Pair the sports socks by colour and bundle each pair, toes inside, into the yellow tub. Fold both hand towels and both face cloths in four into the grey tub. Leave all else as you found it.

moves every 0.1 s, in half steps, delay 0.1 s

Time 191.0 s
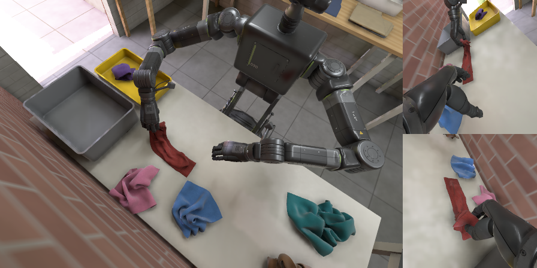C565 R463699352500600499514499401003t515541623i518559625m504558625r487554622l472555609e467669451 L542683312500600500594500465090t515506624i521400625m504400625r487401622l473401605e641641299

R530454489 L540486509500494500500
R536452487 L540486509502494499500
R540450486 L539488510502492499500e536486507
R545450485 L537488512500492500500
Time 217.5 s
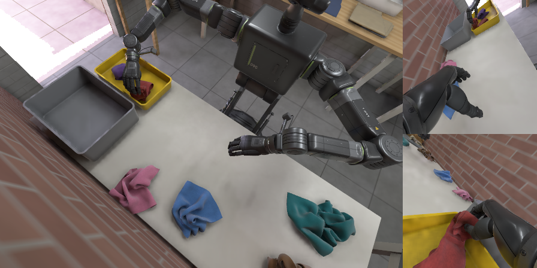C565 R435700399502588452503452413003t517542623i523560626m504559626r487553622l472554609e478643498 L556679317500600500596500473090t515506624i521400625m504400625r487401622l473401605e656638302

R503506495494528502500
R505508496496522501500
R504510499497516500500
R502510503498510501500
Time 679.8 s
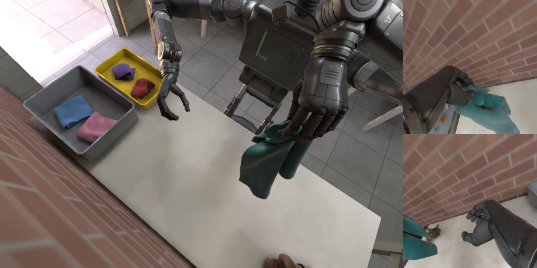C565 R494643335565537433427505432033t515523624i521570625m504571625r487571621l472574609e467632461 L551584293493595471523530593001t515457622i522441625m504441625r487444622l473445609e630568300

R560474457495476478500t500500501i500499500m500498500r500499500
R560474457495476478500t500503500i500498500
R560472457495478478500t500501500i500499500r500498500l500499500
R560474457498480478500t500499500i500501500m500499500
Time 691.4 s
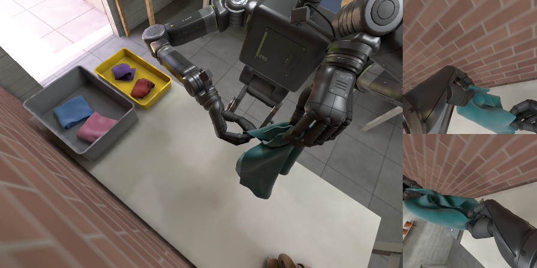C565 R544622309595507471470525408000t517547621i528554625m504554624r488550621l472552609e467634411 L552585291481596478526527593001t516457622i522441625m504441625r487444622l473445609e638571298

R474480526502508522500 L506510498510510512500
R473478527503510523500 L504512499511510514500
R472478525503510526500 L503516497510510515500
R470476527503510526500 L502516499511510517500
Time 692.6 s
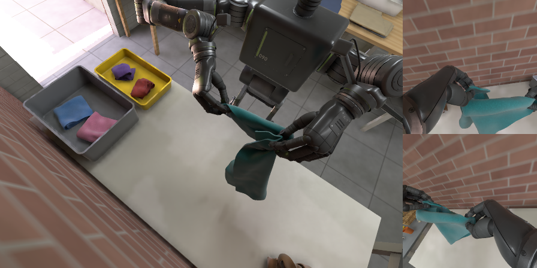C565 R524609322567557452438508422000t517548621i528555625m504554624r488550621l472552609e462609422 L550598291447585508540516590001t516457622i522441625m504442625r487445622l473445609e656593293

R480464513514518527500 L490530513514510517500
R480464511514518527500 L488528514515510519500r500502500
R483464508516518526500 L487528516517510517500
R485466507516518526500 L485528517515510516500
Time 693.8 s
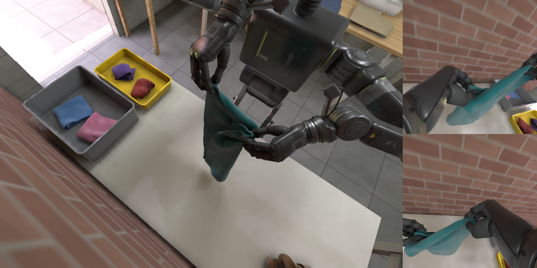C565 R513592324509593463414489451000t516548621i528555625m504554624r488550621l472552609e477575407 L539614302428555543554505584001t517457622i522441625m504442625r487447622l473445609e663610293

R497480497514516514500e547442491 L480514523512506511500
R497482497513514513500e547448491 L482512522510504510500
R496484498513514513500e545454492 L481510521509504508500
R496488498512512511500e542462489 L482510519509504508500
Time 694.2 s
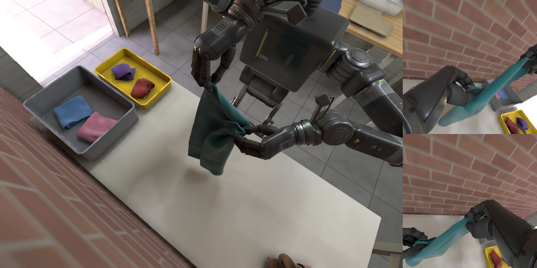C565 R512588323495596473410484460000t517548621i528555625m504554625r488550621l472552609e486563405 L535618307426545550557502582001t517457622i522441625m504442625r487447622l473445609e660614292

R499488498510512510500e538470490 L484508518508504507500
R499490498509510508500e534476488 L487508518508504507500
R500492500508508507500e531480491 L488506514507502505500
R498492501505506503500 L492502509t501480491i498515495m500507497r500499499l500499500
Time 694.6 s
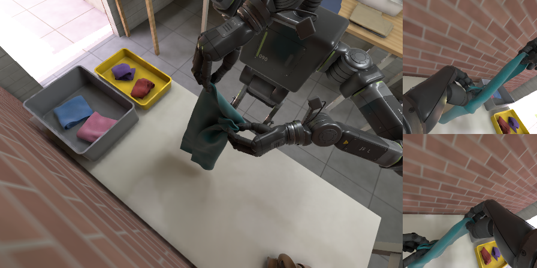C565 R511587322486597482408481466000t516549621i528555625m505554625r488550621l472552609e494557403 L531620310425538554559500581001t517457622i522441625m504442625r487447622l473445609e658617291

Lt499497499i498506499m500502499r500495500l500495500
Lt498508502i499499500m500497500r500492500l500493500
R499496506 Lt498510502i499498500r501493500l500493500
R501496504 L501498504t498510501m500497500
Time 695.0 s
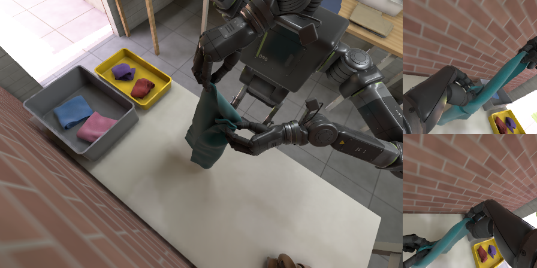C565 R511586322484598485407480468000t516549621i528555625m505554625r488550621l472552609e497555402 L530620311425536555559500581005t516460623i521440626m504441625r487442622l473441609e656618290

Lt499506501i500499500m500499500r500499500
Lt500501500
Lt500501500i500498500m500498500r500497500l500497500
Lt500501500i500497500m500497500
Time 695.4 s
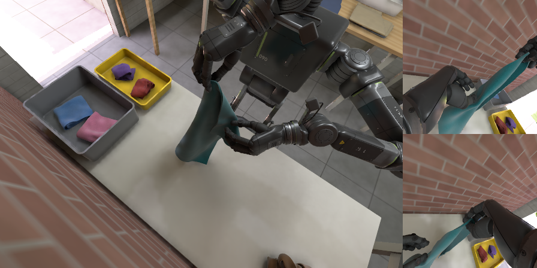C565 R511586322484598485407480468000t516549621i528555625m505555625r488550621l472552609e497555402 L530620311425536555559500581016t515469625i521439626m504439625r487438622l473437609e657618290

Ll500497500
hold
L500498503t500502500i500498500m500498500r500498500l500498500
L504502499501500502500
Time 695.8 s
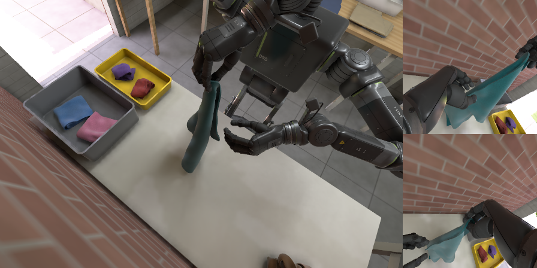C565 R511586322484598485407480468000t516549621i528555625m505555625r488550621l472552609e497555402 L530620311425536555559500581019t515470625i521436626m504436625r488435622l473433609e657618290

L512506493503498503500
L523510487505496506500t500502500i500499500m500499500r500499500l499498500
L532516482505494509500i500498500m500498500r500498500
L537522476506492511500t501502500i500498500r500498500l500498500
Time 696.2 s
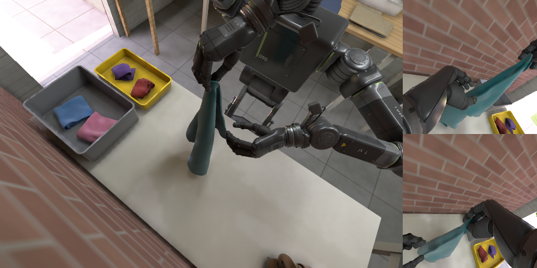C565 R511586322484598485407480468000t516549621i528555625m505555625r488550621l472552609e497555402 L533622309423534555558500582023t514472625i521434626m504434625r488434622l473432609e660620292

Rt503523487 L540524473509490511500i500498500m500498500r500498500
L538528474509490511500t500502500i500498500m500498500r500498500l500498500
L535530477506492511500i500499500m500499500r500499500l500499500
L529534479505494509500
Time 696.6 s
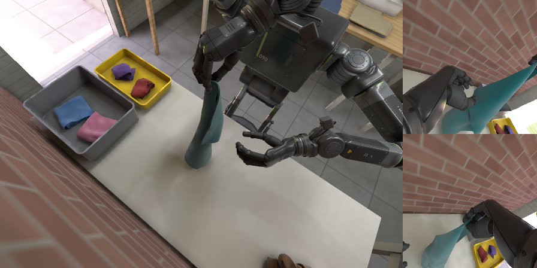C565 R512586322484598485407480468000t516549621i528555625m505555625r488550621l472552609e497555402 L541627303417525551552500585028t515474625i521432626m504432625r488431622l473429609e671624297

L528540480505494509500t500499500i500501500m500501500r500501500l500501500
L527548483506496508500t500499500
L526554484505496506500m501500500r500501500
L523560484503496507500i500501500m500501500
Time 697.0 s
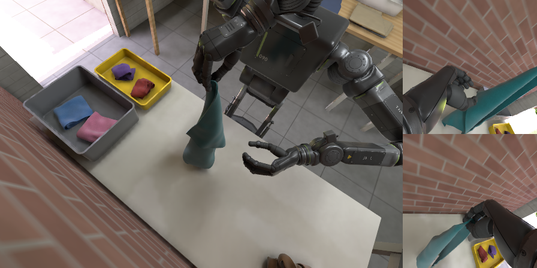C565 R511586322484598485407480468000t516549621i528555625m505555625r488550621l472552609e497555402 L547635299414517548549500587027t515474625i521432626m504432625r488431622l473429609e678630302

L522562485503496507500
L514542492
L503516497501498502500
hold
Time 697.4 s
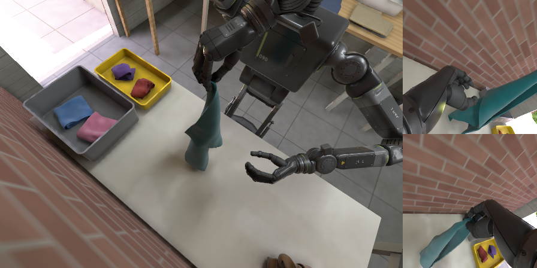C565 R512586322484598485407480468000t516549621i528555625m505555625r488550621l472552609e497555402 L552646295412512547547500588026t515474625i521433626m504433625r488432622l473430609e681639308

hold
hold
hold
R498498501 L498498504
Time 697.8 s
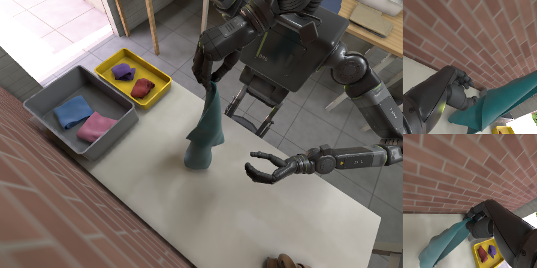C565 R511586322484598485407480468000t516549621i528555625m505555625r488550621l472552609e497555402 L552647295412512546547500589026t515474625i521433626m504433625r488432622l473430609e681639308

R497500503
R497500503
hold
hold
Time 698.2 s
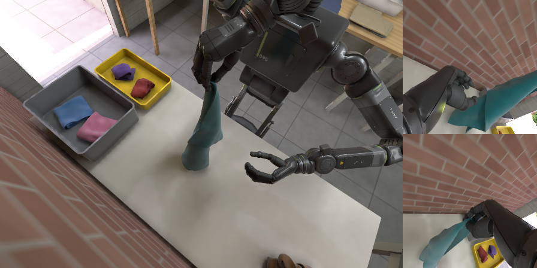C565 R511586322484598485407480468000t516549621i528555625m505555625r488550621l472552609e497555402 L551647296412512546546500589026t515474625i521433626m504433625r488432622l473430609e681640308

hold
hold
hold
hold
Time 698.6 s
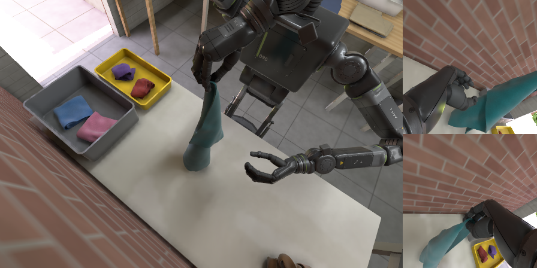C565 R511586322484598485407480468000t516549621i528555625m505555625r488550621l472552609e497555402 L551647296412512546547500589026t515474625i521433626m504433625r488432622l473430609e681640308

hold
hold
hold
hold
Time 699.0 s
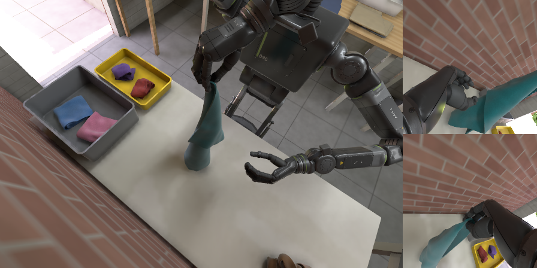C565 R511586322484598485407480468000t516549621i528555625m505555625r488550621l472552609e497555402 L551647296412512546547500589026t515474625i521433626m504433625r488432622l473430609e681640308

hold
hold
hold
hold
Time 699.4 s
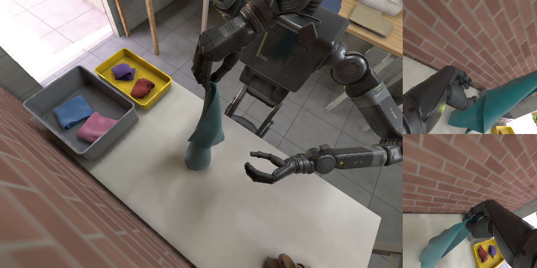C565 R511586322484598485407480468000t516549621i528555625m505555625r488550621l472552609e497555402 L551647296412512546547500589026t515474625i521433626m504433625r488432622l473430609e681640308

hold
hold
hold
hold
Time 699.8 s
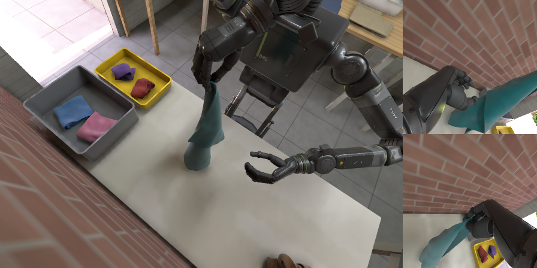C565 R511586322484598485407480468000t516549621i528555625m505555625r488550621l472552609e497555402 L551647296412512546547500589026t515474625i521433626m504433625r488432622l473430609e681640308

hold
hold
hold
hold
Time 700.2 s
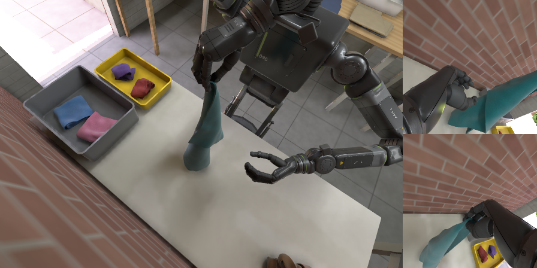C565 R511586322484598485407480468000t516549621i528555625m505555625r488550621l472552609e497555402 L551647296412512546547500589026t515474625i521433626m504433625r488432622l473430609e681640308

hold
hold
R494494502497508497500e512488503 L498500510500496500500
R491492502496518495500e524478504 L498502514500492500500i500499500m500499500
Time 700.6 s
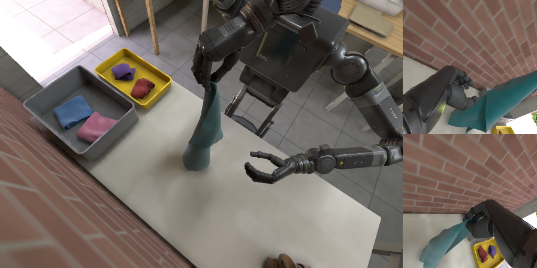C565 R511586322484598485407480468000t516549621i528555625m505555625r488550621l472552609e497555402 L551647296412512546547500589026t515474625i521433626m504433625r488432622l473430609e681640308

R491488502496522495500e532474502 L498504517500488500500
R493490501496522495500e533478499 L500502516500488500500
R490490500495522497500e526486497 L500504516500488500500
R490490500495522497500e518494491 L498502517500488500500t500501500r500499500l500499500
